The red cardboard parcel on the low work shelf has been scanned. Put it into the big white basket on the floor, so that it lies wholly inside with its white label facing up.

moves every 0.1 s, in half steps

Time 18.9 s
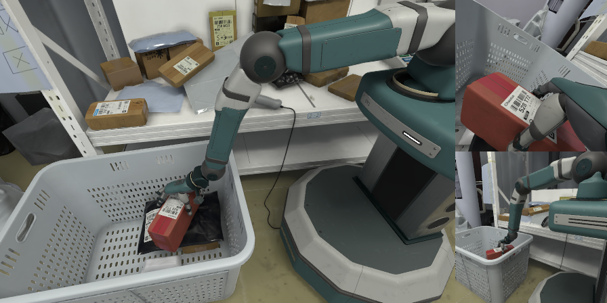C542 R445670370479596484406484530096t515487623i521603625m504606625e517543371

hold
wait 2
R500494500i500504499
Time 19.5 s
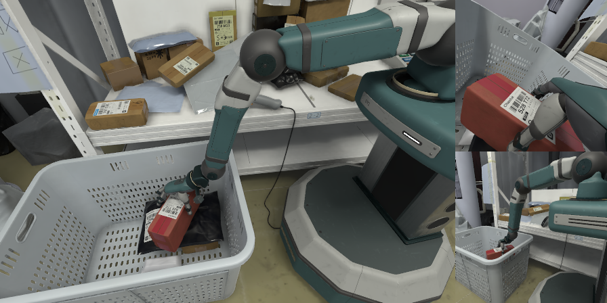C542 R445668370479596484406484530096t515488623i521605625m504606625e517541371

R504438500
R509422499499500502500
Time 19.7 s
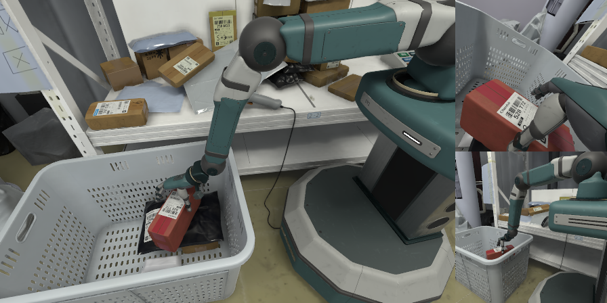C542 R446662370479596484406484530096t515488623i521606624m504606625e516535371

R513406499500500504500
R516396498501500509500
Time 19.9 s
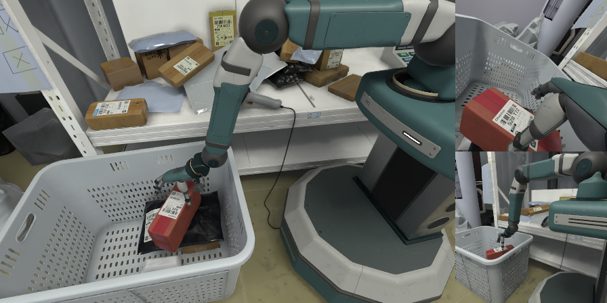C542 R447653370477596484406482530096t515488623i521606624m504606625e517525371

R519392497501500518500
R520396498502500527500
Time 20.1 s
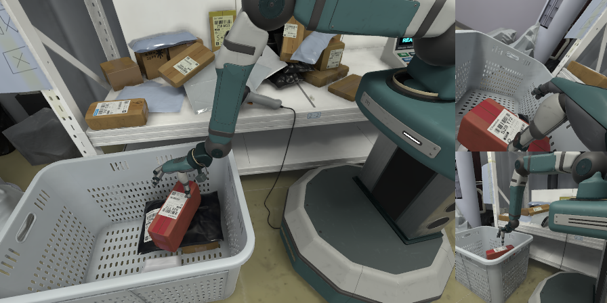C542 R449641370471594484408477530096t515488623i521606624m504606625e518515371

R520400498504500532500
R518408499503500534500
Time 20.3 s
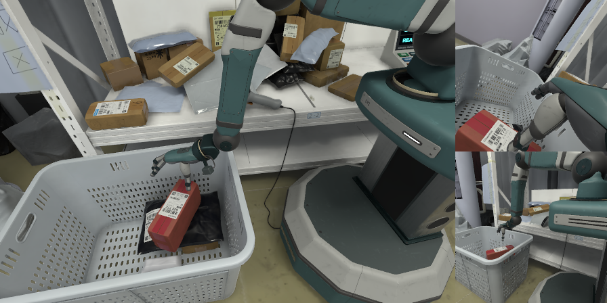C542 R450630370461591485411466530096t515488623i521606624m504606625e520508371

R516420498501500533500
R514436497501500529500
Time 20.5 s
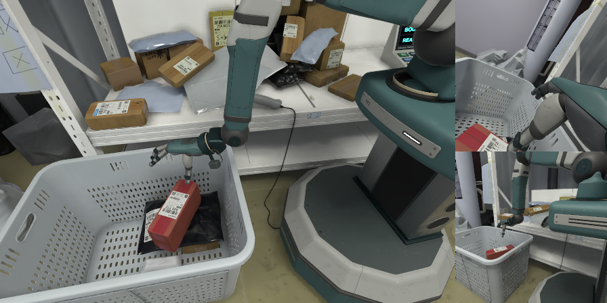C542 R452621370450586486415456530096t515488623i521606624m504606625e522504371

R510452498501500522500
R505466498502500516500
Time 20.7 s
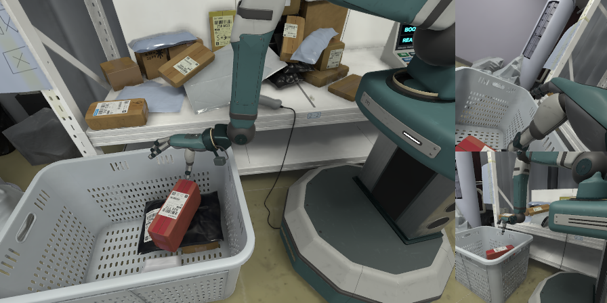C542 R453616370443581486419449530096t515488623i521606624m504606625e522502371

R503484499
hold
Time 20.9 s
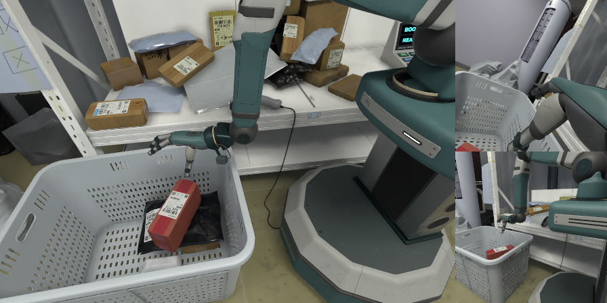C542 R453613370441579487421446529096t515488623i521606624m504606625e523501371

hold
hold
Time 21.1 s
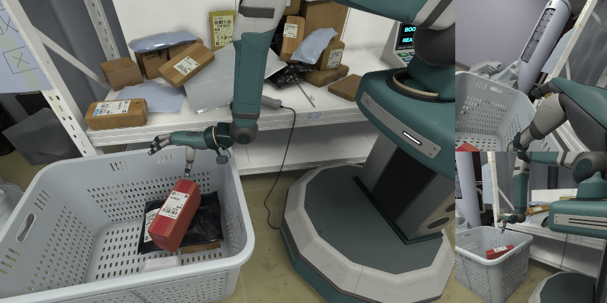C542 R453614370441579487421446529096t515488623i521606624m504606625e523501371

hold
hold
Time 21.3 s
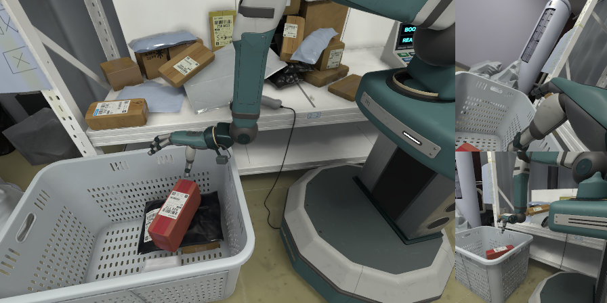C542 R453614370441579487421446529096t515488623i521606624m504606625e523501371

hold
hold
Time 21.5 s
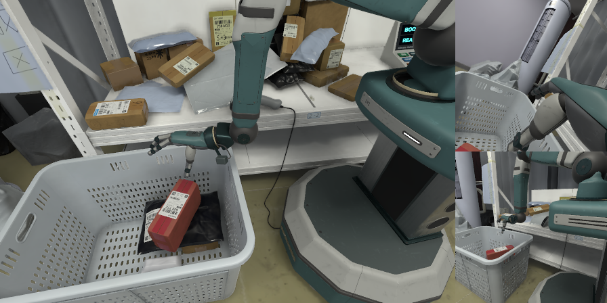C542 R453614370441579487421446529096t515488623i521606624m504606625e523501371

hold
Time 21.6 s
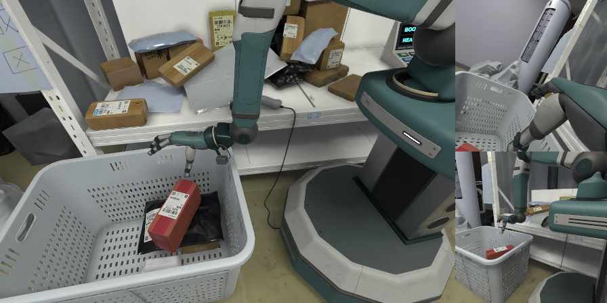C542 R453614370441579487421446529096t515488623i521606624m504606625e523501371

hold
hold
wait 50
done
